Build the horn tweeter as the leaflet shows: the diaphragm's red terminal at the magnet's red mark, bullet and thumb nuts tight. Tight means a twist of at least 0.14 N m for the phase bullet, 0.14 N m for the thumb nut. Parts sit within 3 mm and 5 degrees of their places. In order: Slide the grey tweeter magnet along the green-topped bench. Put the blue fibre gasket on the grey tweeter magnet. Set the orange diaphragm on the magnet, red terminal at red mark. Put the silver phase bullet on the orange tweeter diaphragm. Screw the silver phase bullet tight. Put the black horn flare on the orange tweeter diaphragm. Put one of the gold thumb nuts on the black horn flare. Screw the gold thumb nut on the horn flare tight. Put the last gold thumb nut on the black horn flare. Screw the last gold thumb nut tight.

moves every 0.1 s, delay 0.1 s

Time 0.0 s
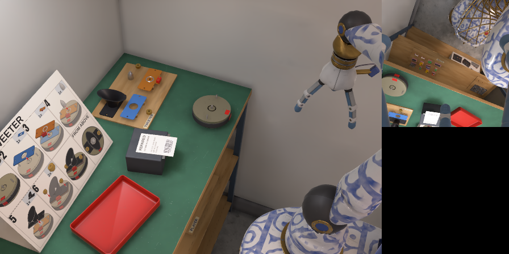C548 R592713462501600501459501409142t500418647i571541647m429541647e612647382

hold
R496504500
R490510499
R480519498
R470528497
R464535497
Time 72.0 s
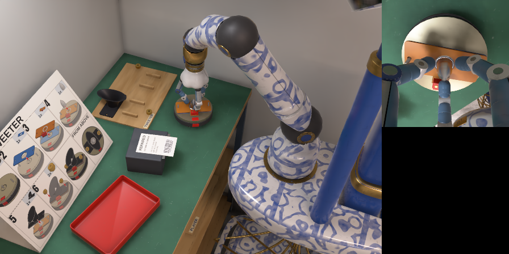C548 R503767520500600500598500479032t500476647i521511646m478511646e526657459

R500492499
R499483500500499500500m496501502
R496476500500495500500m501501500
R489474501500489500500t500497500i503502500m502502499
R479480502501480501500t500491500i508505500m498505499
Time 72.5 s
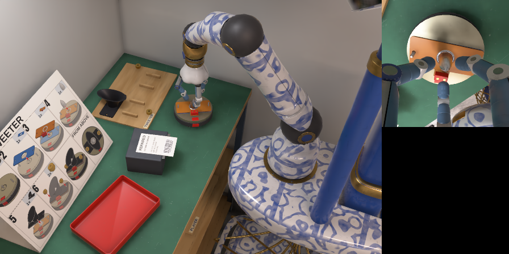C548 R502760520500600500599500484035t500476647i521511646m475512648e531654458

R471488503500472501500t500486500i512507500m491507499
R468494504500468500500t500483500i515509500m487509500
R467496504500467500500t500482500i516509500m484509500
R468497503500467501500t500485500i514509500m486508500
R467497503500467501500t500490500
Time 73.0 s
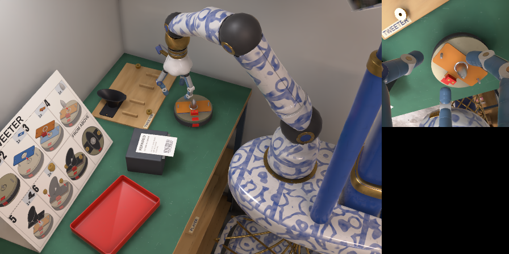C548 R487755522501600500593499536074t500454647i539522647m461522647e526657462

R467498503501467501500i505503500
R467498503501467501500
R468499503500467501500
R468499503500467501500
R468499503500467502500
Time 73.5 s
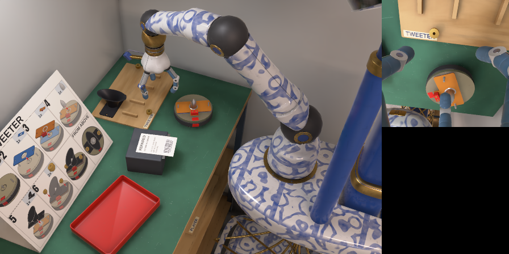C548 R469754523501600501556499583089t500447647i545526647m455526647e520663468

R468499503500467502500
R467499504500467501500
R467498503500468501500
R467498503500468501500
R468498504500467501500
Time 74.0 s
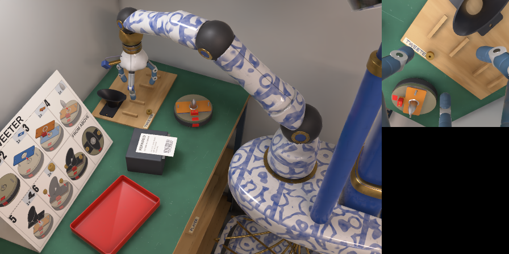C548 R452753524500600501499499600089t500447647i545526647m455526647e513672475

R467498504500467501500
R468499503501468501500
R469502503501469501500
R472507503500472501500
R481513503500481501500
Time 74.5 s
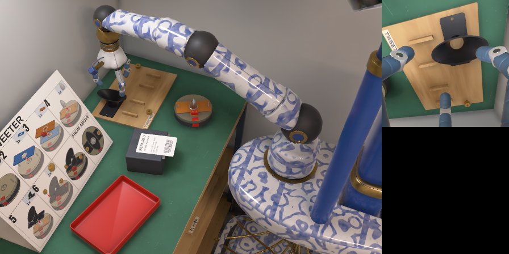C548 R435753525500600502443499582089t500447647i545526647m455526647e505690485

R490516501500491501500
R497511500500497500500
hold
hold
R500499500500500501500
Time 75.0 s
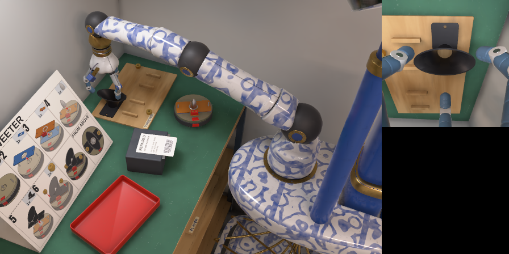C548 R431758526500600502433499574089t500447647i545526647m455526647e503695487

hold
hold
R501506501t500503500i498499500m502499500
R502514503t500502500i497498500m503498500
R502519502t500506500i492496500m508496500
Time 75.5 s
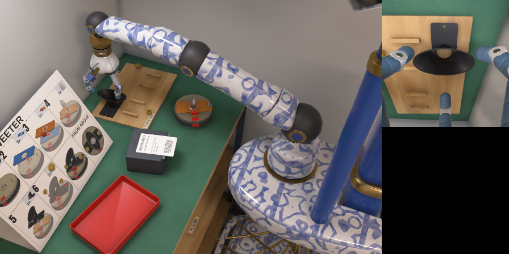C548 R431760526500600502433499574088t500448647i545526647m455526647e503695486

R501520501t500501500i499500500m501500500
R500517500t500505500i495497500m505497500
R500512500t500500499i501501500m499501500
R500506500t500500499i501500500m499500500
R500502500t500499500
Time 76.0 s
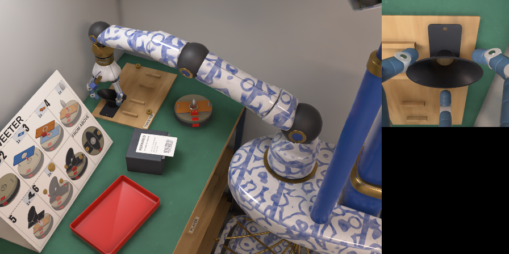C548 R432769527500600502433499574079t500452646i541524647m459524647e502696486

hold
Rt500503501i497498500m503498500
Rt500508500i492496500m508496500
Rt500512500i490494500m510494500
Rt500504499i496498499m504498499
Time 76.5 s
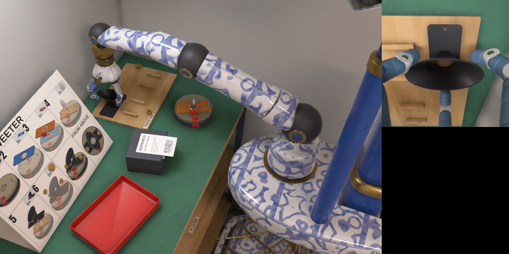C548 R432769527500600502433499574067t500459647i536521647m464521647e502696486

Rt500506499i492496498m508495498
Rt500508498i489494497m512493497
hold
R500498500i491496498
R500496500
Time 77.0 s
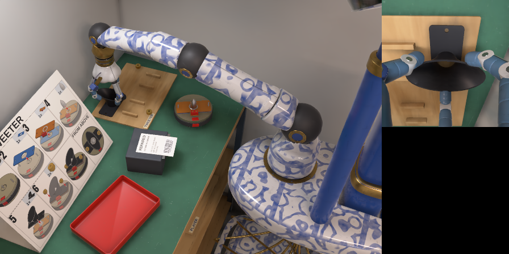C548 R432768527500600502433499574062t500461646i532518646m465521646e502696486

R500492500m511493497
R500489500m511492497
R501487500
R501487500
R500489500i492498498
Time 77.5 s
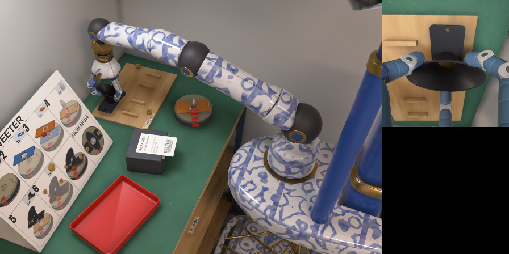C548 R432763527500600502433498574062t500461646i532518646m465520646e503695486

R500492501
R500496501
R500498500
hold
Ri492499499m510492497
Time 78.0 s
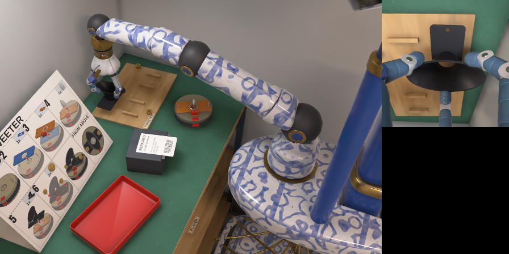C548 R432761527500600502433499574062t500461646i532518646m465520646e503695487

R501498500
R503491500500501500500
R508482499500504500500
R522478497500510499500e511466484
R537478495499517499500
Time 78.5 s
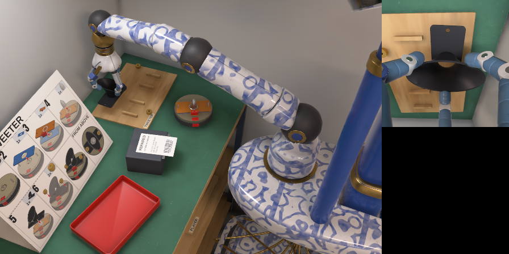C548 R436756527500600502438499579062t500461646i531519646m465520646e506687484

R548478493499522499500
R553480493499524499500
R555485493499525498500
R556490493499526497500
R556495493499527497500
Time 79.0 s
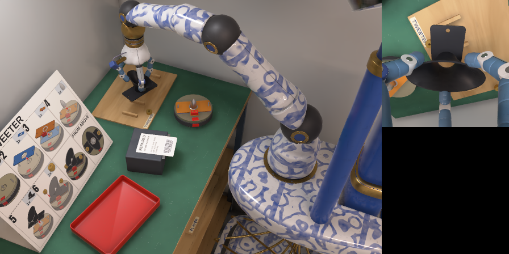C548 R466747523501600500482500598062t500461646i531519646m464520646e522662472

R557498493499527497500
R558499494499527497500i494498499
R557501494499526497500
R553504494499525497500
R547508494499522497500
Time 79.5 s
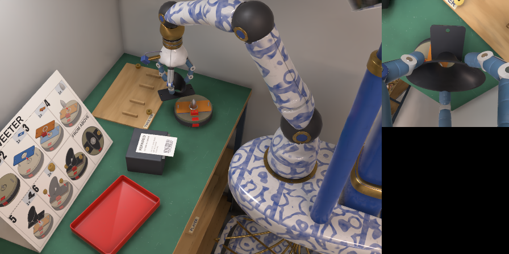C548 R492747520502600497524502597062t500461646i532519646m465520646e539650466

R531514496499514497500
R515518499499507498500
R504513501
hold
hold
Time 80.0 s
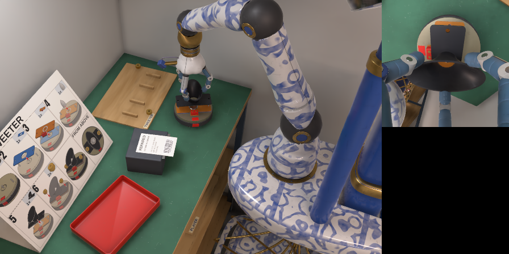C548 R501754520504600496537502593062t500461646i532519646m465520646e540649466

hold
R500505500501500500500
R500510501502499501500
R500509501
R500504501
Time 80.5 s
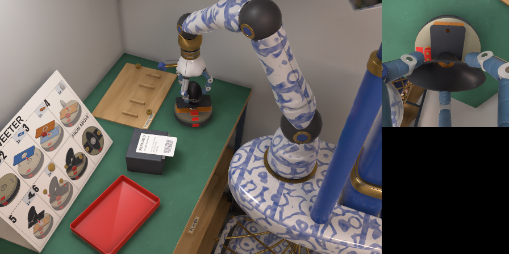C548 R501757520503600498536501593062t500461646i532519646m465520646e539650466

R500502500
R500502500i494499499m512492497
R500503500
R500503500
hold
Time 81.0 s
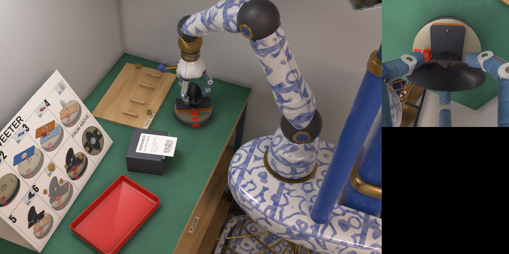C548 R501758520503600498536501593062t500461646i532519646m465520646e538650467

hold
hold
R500502500
R500505500
R501507500
R501506500t500505499i496499499m508494498
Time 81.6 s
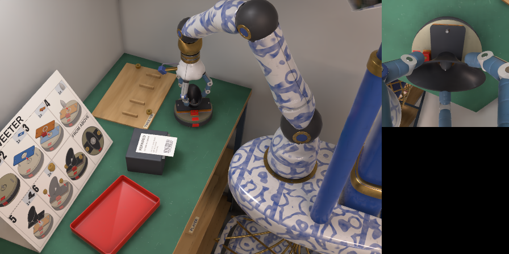C548 R501760520503600498536501593062t500461646i532519646m465520646e537651467

R500503500t500502500i499500500m503498500
Rt500499500i501500500m499500500
R500500500i501501500m499501500
Rt500498500i502501500m499501500
Rt500497500i502502500m498501500
Rt500494500i506504500m496502500
Rt500493500i508505500m494503500
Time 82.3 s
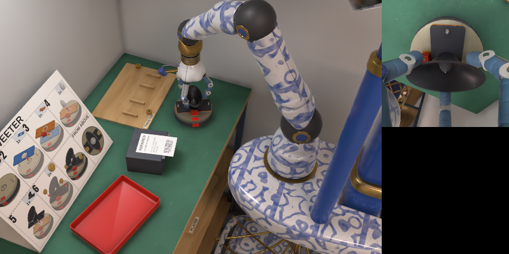C548 R501761520503600498536501593068t500458646i534520646m462522646e537651467

Rm496502500
hold
Ri502501500
Rm500501500
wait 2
R500491500
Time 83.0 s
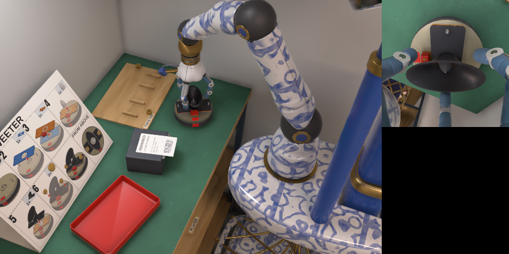C548 R501761520503600498536501593081t500452646i542525646m458524646e537651467

R498481500
R492476499
R482479499500501500500t500503500i498498500m502498500
R465490499501502501500t500508500i493495500m507495500
R452502499501502501500t500512500i490494500m510494500e469517498
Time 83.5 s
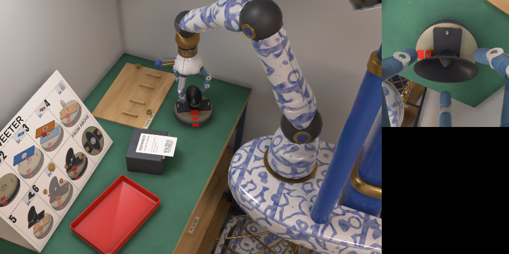C548 R496752520503600498537501593079t500453646i541524646m459524646e537650466

R446510498501502501500t500512500i490494500m510494500
R446513498501503502500t500512500i490494500m510494500
R452520498t500511500i490494500m510494500
R461528499501502502500t500502500i498499500m503499500
R476529499t500505499i493496498m507496498
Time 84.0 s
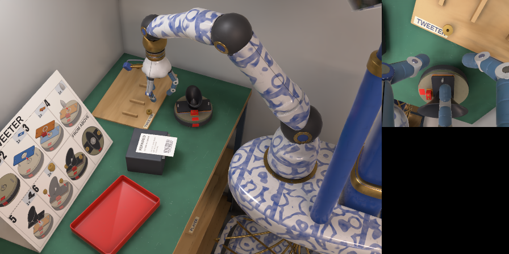C548 R469759518501600499541500591044t500471646i526515646m473515647e519663467

R489524500t500503500i497498500m503498500
R497514500t500503499i497498499m503498499
Rt500505499i494497499m506497499
Rt500499500i501501500m500501500
Rt500502500i497499500m503498500
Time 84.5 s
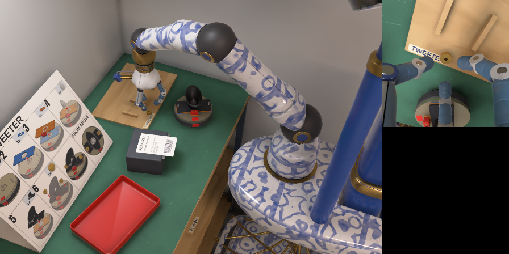C548 R465767518500600500542500591032t500476645i521512645m480512645e516667468

R500501501t500500501i501500501m500500501
R501506501t500501500i499499500m501499500
R502513501t500504499i494496498m506496498
R502518501t500500501i500500501m501500500
R501520501t500503499i496498499m505497499
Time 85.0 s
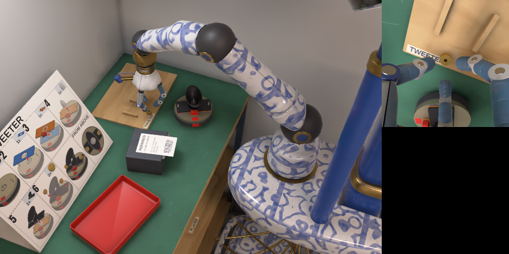C548 R465771519500600500542500591027t500478645i519511645m482510645e514668469

R500517500t500498501i502502502m497502502
R500512499i502501501
R501506500
hold
R500500500
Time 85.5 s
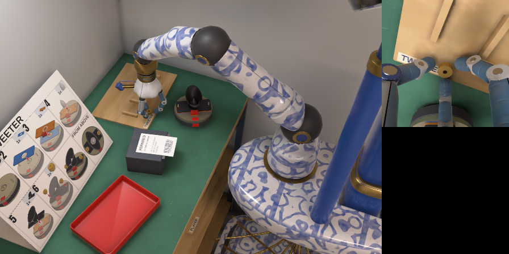C548 R465778519500600500542500591031t500476646i520512646m480512647e513671469

Rt500502500i498499500m503498500
Rt500508500i493496500m508495500
Ri494497500m505497500
Rt500504499i494497498m506497498
Rt500508497i489494495m511494495
Rt500511495i486492492m515491492
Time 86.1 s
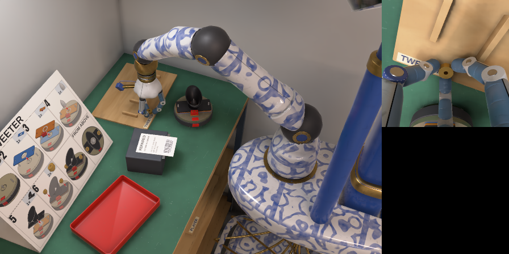C548 R465778519500600500542500591016t500483646i514508646m487508646e513671469

R500499500m513492493
R500497500m513494493
R500494500
R500490500t500505498i491495496m509497496
R500485500
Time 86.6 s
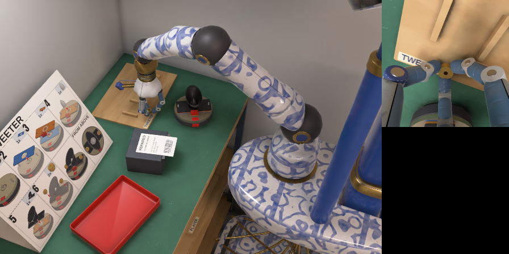C548 R465776519500600500542500591014t500485646i514508645m488506646e513670469

R500482500i491494496
R500482500
R500486500
R500490500
R500494500
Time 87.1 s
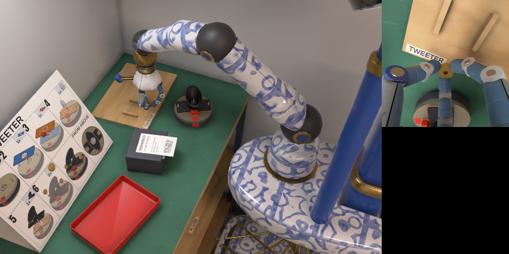C548 R465767519500600500542500591015t500484646i514508646m488507646e516667468

hold
hold
hold
R501491500
R505481500
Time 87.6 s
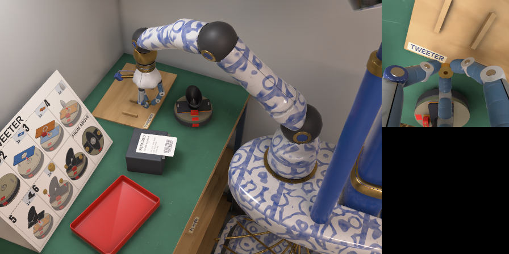C548 R465766519500600500542500591015t500484646i514508646m488507646e517666468

R518475501
R531473502500499501500
R541473503t500507497i490495495
R547475503500499501500t500508496i488494494m510496495
R551482503500499501500t500509496i487493493m512495494
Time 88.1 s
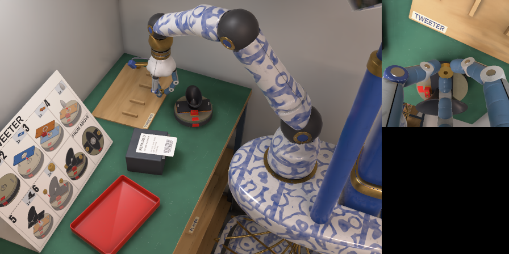C548 R482752520498600500541501591014t500485646i514508646m488507646e532654466

R554489503500499501500
R555496503499499501500
R555500503499499501500i487492492
R554505504
R550510503500499500500
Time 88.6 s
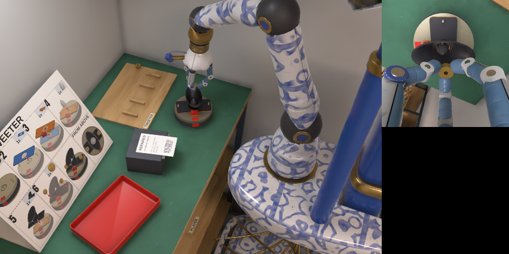C548 R510751522494600500539503592014t500485646i513508646m488507646e552645465

R537520502500499500500
R521528501500500500500
R506527500500500500500
R499521500
R498511500
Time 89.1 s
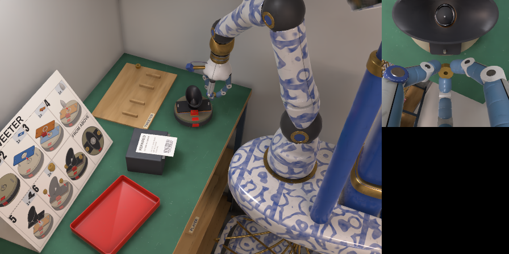C548 R520762522494600499539503592014t500485646i513508646m488507646e551645469

hold
hold
hold
R497502499499500500500
R494504498
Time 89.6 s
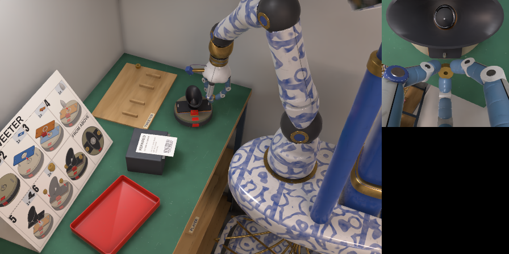C548 R519764522494600499539503592014t500485646i513508646m488507646e549646469

R493504498498500500500e488504500
R494503499i487492493m513496494e490504500
R497503499
R499503500
R500503500
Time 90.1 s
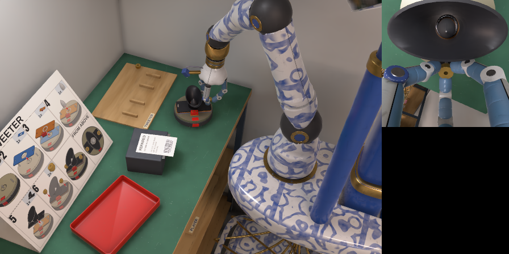C548 R517766522494600497538505592014t500485646i514508646m488507646e545648469

R500503500
R500503500
R500504500
R500505500
R500505500
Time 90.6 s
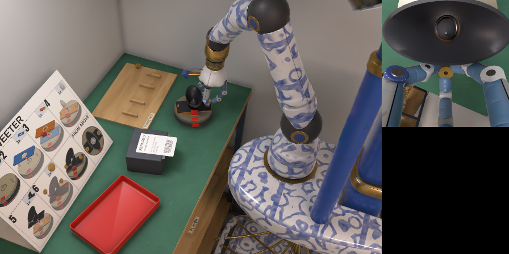C548 R517768522494600497538505592014t500485646i514507646m489507646e544648470

R501503500
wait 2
R500501500t500505498i493497497m506498498
Rt500501500i499500500m501500500
R501499502501501504500t500499500i501500500m499500500
R502498504503501508500i500499500m500500499
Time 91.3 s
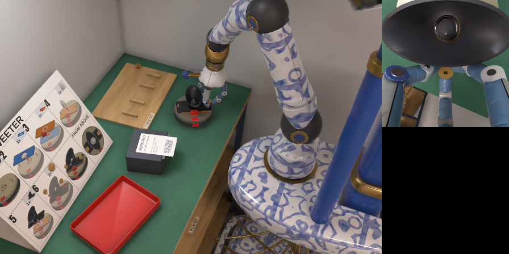C548 R517768522492600498539505592016t500483647i515508646m487507646e545648470

R503499505502500510500t500500499i500500499m500501499
R502500505500500510500t500502499m501500500
R502501506499500510500t500498498i505503500m494504500
R503501507499500509500t500500499i503503501m495503501
R503501507500500507500t500495498i508505501m491505501
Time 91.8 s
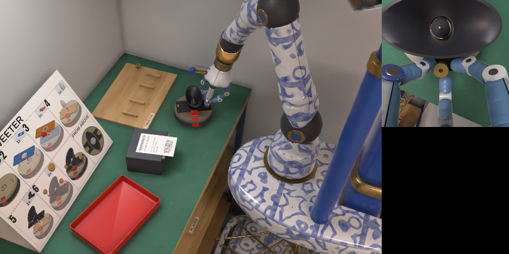C548 R518768524475597498537512592026t500475647i518509646m484509646e551647474

R502500506500500504500t500500499i504503501m495503501
R502500506500500502500t500496497i507505500m492504500
R502500505t500492498i510506500m489506500
R501500504t500486498i514508500m486508500
Rt500488498i510506500
